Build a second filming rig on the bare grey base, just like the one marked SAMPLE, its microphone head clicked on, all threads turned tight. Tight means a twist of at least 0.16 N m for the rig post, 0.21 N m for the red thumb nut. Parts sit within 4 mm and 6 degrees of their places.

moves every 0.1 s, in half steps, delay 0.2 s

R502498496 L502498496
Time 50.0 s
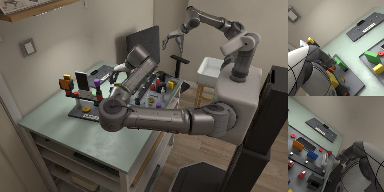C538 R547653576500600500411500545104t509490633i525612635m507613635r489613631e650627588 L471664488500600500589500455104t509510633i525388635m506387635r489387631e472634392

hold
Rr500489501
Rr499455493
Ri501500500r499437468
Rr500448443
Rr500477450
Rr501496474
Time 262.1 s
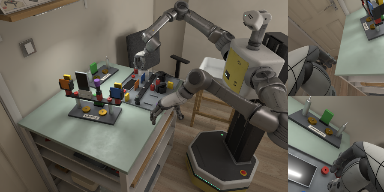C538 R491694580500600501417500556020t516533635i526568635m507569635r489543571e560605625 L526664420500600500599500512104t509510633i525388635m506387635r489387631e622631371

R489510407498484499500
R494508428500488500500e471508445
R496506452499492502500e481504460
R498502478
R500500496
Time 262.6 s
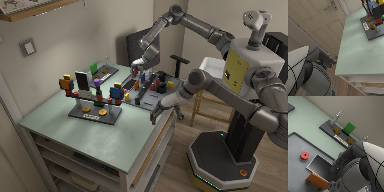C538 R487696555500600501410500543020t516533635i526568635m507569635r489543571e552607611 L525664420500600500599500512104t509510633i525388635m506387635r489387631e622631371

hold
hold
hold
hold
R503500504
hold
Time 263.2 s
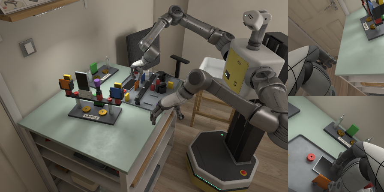C538 R487697554500600500410500543020t516533635i526568635m507569635r489543571e552607610 L526664420500600500599500512104t509510633i525388635m506387635r489387631e622631371

hold
hold
R501510503
R503522504500498500500
R503526504
R501522503
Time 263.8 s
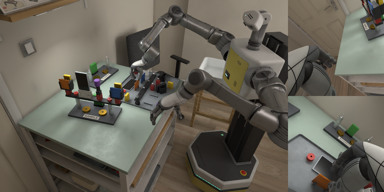C538 R487699554500600500410500543020t516533635i526568635m507569635r489543571e551609610 L526664420500600500599500512104t509510633i525388635m506387635r489387631e622631371

R501514503
hold
hold
Rt500503500i500499500m500498500
Rt501506500i500496500m500495500
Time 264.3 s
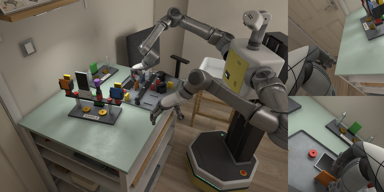C538 R487703555500600500409500542020t516533635i526568635m507569635r489543571e550610610 L526664420500600500599500512104t509510633i525388635m506387635r489387631e622631371

Ri500495500m500495500
Rt501505500i500495500m500495500
Rt501505500i500495500m500495500
Rt501505500i500495500m500495500
Rt501505500i500495500m500494500
Rt500503500i500495500m500494500
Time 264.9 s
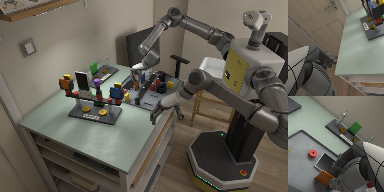C538 R487703555500600500409500542004t517541635i526561635m507561636r489543571e551610610 L526664420500600500599500512104t509510633i525388635m506387635r489387631e622631371

Rt500504498i499498499m500498498
Rt501512496i499496498m500496497r500501498
Rt502519493i498494497m499494496r500500497
Rt502518493i498493497m499493496r500500497
R504496502t502518493i498492497m499492496r500500497
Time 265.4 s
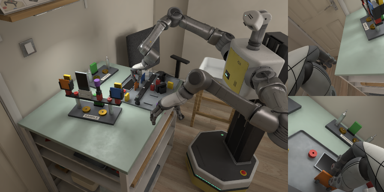C538 R487703555500600500409500542000t517543634i526559635m507558635r489544570e551610610 L526664420500600500599500512104t509510633i525388635m506387635r489387631e622631371

R504480502t502517494r500500497
R502466501t501517494i498491497r500500497
R502460501t501517494r500500497
R504464502t501517493r500501497
R502478501t501517493r500501497
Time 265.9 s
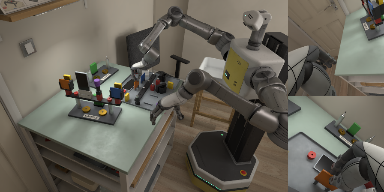C538 R487698555500600500409500542000t517544634i525559636m507558635r489544565e552608611 L526664420500600500599500512104t509510633i525388635m506387635r489387631e622631371

Rt501517493r500501497
Rt501517493r500501498
Rt501517493
R504496505t501517494r500502499
R514480512t501516494
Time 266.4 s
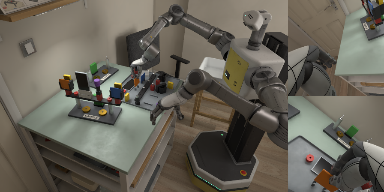C538 R487695554500600500409500542000t517544634i525559636m507558635r489545561e553607611 L526664420500600500599500512104t509510633i525388635m506387635r489387631e622631371

R529462523500498500500t501516494
R551448537499496502500t501517493
R568444551499494502500t501517493
R580458562497494501500t501517493
R588480569497492501500t500517493e568484580
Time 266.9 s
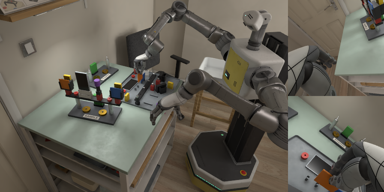C538 R496685562498600500408499540000t517544634i525559636m507558635r489547560e561600622 L526664420500600500599500512104t509510633i525388635m506387635r489387631e622631371

R590502570499492502500t500516494
R590516570500492500500t500516494
R589524567498492499500t500516494
R583524564498494499500t500517494
R568516551500496500500t500517494
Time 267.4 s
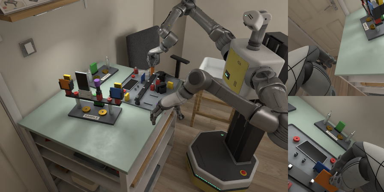C538 R519685579496600498406497533000t517544634i525559636m507558635r489547560e580600644 L526664420500600500599500512104t509510633i525388635m506387635r489387631e622631371

R545508534500496500500t500517494
R523502517t500517494
R509500505t500517493
Rt500517493
Rt500517493
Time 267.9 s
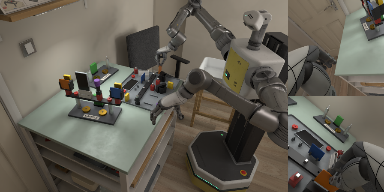C538 R530688587496600497405497530000t517544634i525559636m507558635r489547560e591604654 L526664420500600500599500512104t509510633i525388635m506387635r489387631e622631371

Rt500516494
R499502502t500516494
R497508501t499516494
R497508501t499516494e489496492
R500506500t499516494
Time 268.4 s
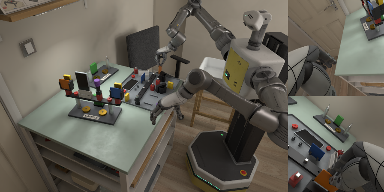C538 R529689587496600497405498530000t517544634i525559636m507558635r489547560e590604653 L526663420500600500599500512104t509510633i525388635m506387635r489387631e622631371

R504504500t499516494m500493497
R507504499t499516494
R505502498t499516494
R503504499t499516494
R502504501t499516494
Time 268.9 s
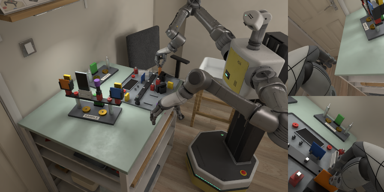C538 R529691587496600497405497530000t517544634i525559636m507558635r489547560e589603653 L526664420500600500599500512104t509510633i525388635m506387635r489387631e622631371

R502506501t499516494
R502506501t499516494
R502506501t499516494
Rt499516494
Rt499516494
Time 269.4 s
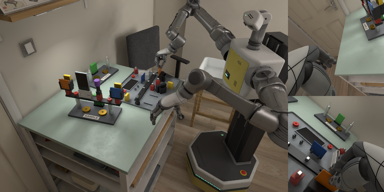C538 R529692587496600497405497530000t517544634i525559636m507558635r489547560e588604652 L526664420500600500599500512104t509510633i525388635m506387635r489387631e622631371

Rt499516494
Rt499516494
R502500501t499516494
R502510501t499516494
R502522501t499516494
R502530501t499516494
R503532499t498516494
